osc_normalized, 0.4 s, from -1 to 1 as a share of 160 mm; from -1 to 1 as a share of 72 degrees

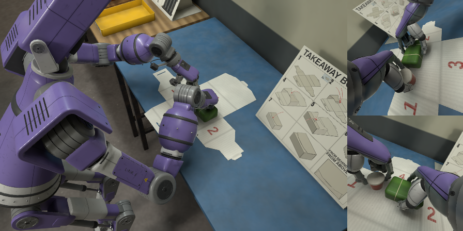R 529 -31 32, -3 31 -95, 100 8 0, 42, tips 15 13 124, 14 95 126, 6 45 63, -10 43 55. L 524 64 35, 0 0 -100, -70 71 0, 27, tips 16 -17 124, 15 -75 125, 6 -45 63, -10 -43 55. Base. Camera 144 -705 867, 24 62 -75, 89 -44 -7

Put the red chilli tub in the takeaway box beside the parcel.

[0.000, 0.000, 0.000, 0.000, 0.000, 0.000, -0.23, 0.000, -0.099, 0.000, 0.005, 0.058, -0.009, 0.000, -0.005, 0.036, 0.000, -0.007, 0.033, 0.000, 0.000, 0.000, 0.000, 0.000, 0.000, 0.14, -0.001, 0.057, 0.000, 0.000, -0.061, 0.000, 0.000, 0.006, 0.038, 0.000, 0.007, 0.033, 0.000, 0.000, 0.000]
